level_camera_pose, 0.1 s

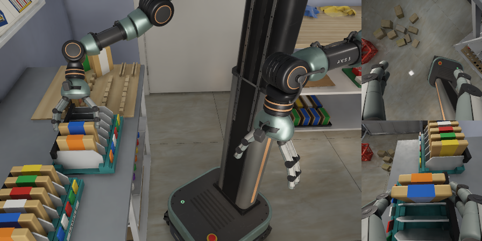R -335 593 678, 5 74 -67, -100 1 -7, 108, tips 0 -64 146, 12 62 147, -12 61 146. L 201 520 443, -4 98 -22, -73 12 68, 126, tips 0 75 145, 12 -74 147, -12 -74 147. Base. Camera 741, 0 65 76, 100 0 0
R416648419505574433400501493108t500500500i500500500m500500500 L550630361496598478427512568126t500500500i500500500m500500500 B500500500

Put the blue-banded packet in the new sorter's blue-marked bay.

R416652420505574433400501493093t500511502i500491501m500491501
